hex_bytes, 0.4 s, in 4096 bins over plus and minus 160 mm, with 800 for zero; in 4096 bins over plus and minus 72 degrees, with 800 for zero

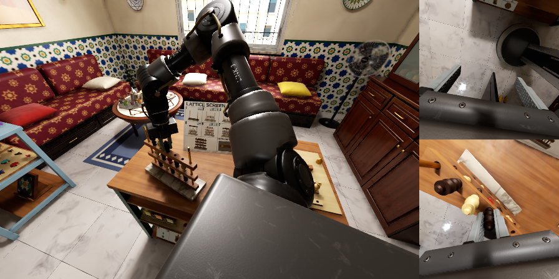R -185 441 480, 0 100 0, 91 0 42, 20. L -329 363 -8, 0 100 0, 96 0 -27, 110. Base. Head -62 40. Camera 1442, 0 64 77, 100 0 0

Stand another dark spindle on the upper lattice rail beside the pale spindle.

800800800800800800AD2800800800800800800000800800800800800
